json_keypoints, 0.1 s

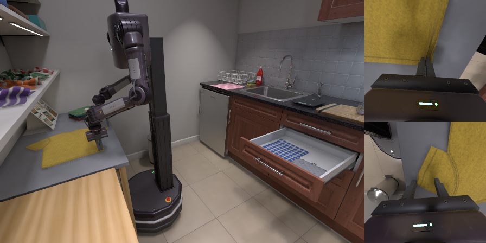R 260 -228 806, 0 0 -100, 99 14 0, 48. L 311 93 794, 0 0 -100, -99 -14 0, 2. Base. Camera 273 1154 1356, -41 -82 -39, -89 45 -2
{"right": {"points": [259.5, -228.0, 926.3, 226.0, -232.7, 806.2, 293.4, -223.2, 806.3]}, "left": {"points": [311.0, 93.2, 914.5, 299.7, 91.7, 794.5, 321.7, 94.7, 794.4]}, "base": [0.0, 0.0, 0.000]}

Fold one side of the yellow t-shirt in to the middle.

{"right": {"points": [257.3, -228.2, 922.3, 223.8, -233.1, 802.3, 291.3, -223.5, 802.4]}, "left": {"points": [311.8, 94.5, 912.0, 301.5, 93.2, 792.0, 321.9, 96.0, 792.0]}}
